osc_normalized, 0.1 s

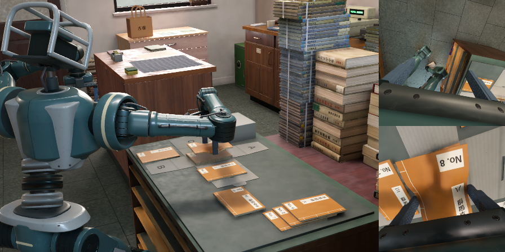R 447 -370 58, 0 0 -100, 77 64 0, 103. L 370 153 226, 0 0 -100, 67 -74 0, 110. Base. Camera -1055 -912 726, 87 36 -34, 37 -93 -5

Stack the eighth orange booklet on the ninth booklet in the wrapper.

[0.002, 0.011, -0.009, 0.000, 0.000, 0.021, -0.85, 0.000, 0.000, 0.000, 0.000, 0.000, 0.000, -1.00, 0.000, 0.000, 0.000]
